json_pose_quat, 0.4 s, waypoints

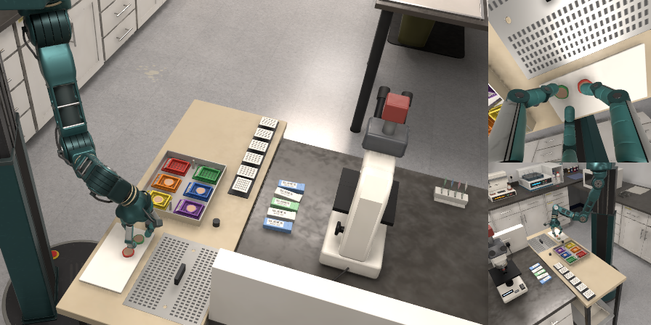R 260 -356 952, 1 1 -100, -99 -13 -1, 42, tips 0 -29 153, 25 14 153, -25 15 153. Base. Camera 240 -1376 2136, 22 72 -66, 97 -22 8
{"arm": {"position": [0.260, -0.356, 0.952], "rotation": [0.005, -0.750, 0.661, -0.002], "gripper": 0.042, "thumb": [0.000, -0.029, 0.153], "index": [0.025, 0.014, 0.153], "middle": [-0.025, 0.015, 0.153]}, "base": [0.000, 0.000, 0.000]}

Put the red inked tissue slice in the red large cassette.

{"arm": {"position": [0.234, -0.375, 0.951], "rotation": [0.001, -0.756, 0.654, 0.000], "gripper": 0.041, "middle": [-0.025, 0.014, 0.153]}}
